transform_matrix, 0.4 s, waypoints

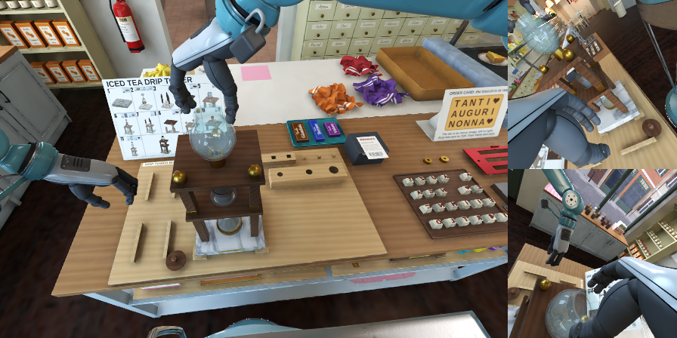R 428 36 1220, 1 1 -100, 50 87 1, 63, tips 15 8 125, 24 86 125, 6 86 125. L 399 265 1022, 0 0 -100, -26 97 0, 31, tips 15 -24 125, 24 -70 126, 6 -70 126. Base. Camera 117 -7 1443, 63 -6 -78, -10 -100 0
right matrix: -0.866 0.500 0.009 0.428 0.500 0.866 0.006 0.036 -0.005 0.009 -1.000 1.220; gripper: 0.063; thumb: 0.015 0.008 0.125; index: 0.024 0.086 0.125; middle: 0.006 0.086 0.125
left matrix: -0.967 -0.256 0.000 0.399 -0.256 0.967 0.003 0.265 -0.001 0.003 -1.000 1.022; gripper: 0.031; thumb: 0.015 -0.024 0.125; index: 0.024 -0.070 0.126; middle: 0.006 -0.070 0.126
base: 0.000 0.000 0.000

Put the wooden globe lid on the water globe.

right matrix: -0.864 0.503 -0.002 0.431 0.503 0.864 -0.006 0.016 -0.001 -0.007 -1.000 1.256; gripper: 0.066; thumb: 0.015 0.006 0.124; index: 0.024 0.087 0.125; middle: 0.006 0.087 0.125
left matrix: -0.965 -0.263 -0.001 0.365 -0.263 0.965 0.002 0.250 0.000 0.002 -1.000 0.955
